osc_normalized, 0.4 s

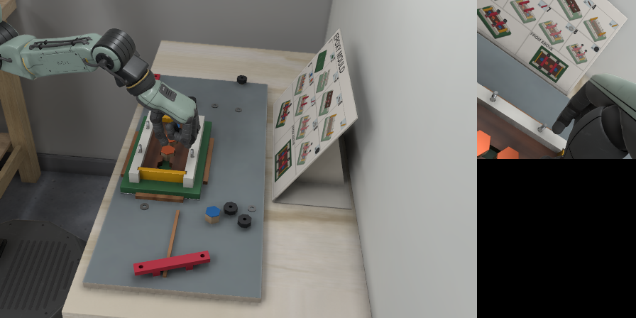R 584 -159 122, 0 0 -100, 100 -10 0, 20, tips 20 28 148, 20 83 150, 8 52 89, -13 48 79. Base. Camera 681 -1146 892, 4 77 -64, 100 0 7

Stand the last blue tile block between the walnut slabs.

[0.325, -0.493, 0.006, 0.003, 0.012, -0.033, 0.63, 0.000, 0.000, 0.000, 0.000, 0.000, 0.000, 0.000, 0.000, 0.000, 0.000, 0.000, 0.000, 0.000, 0.000, 0.000]
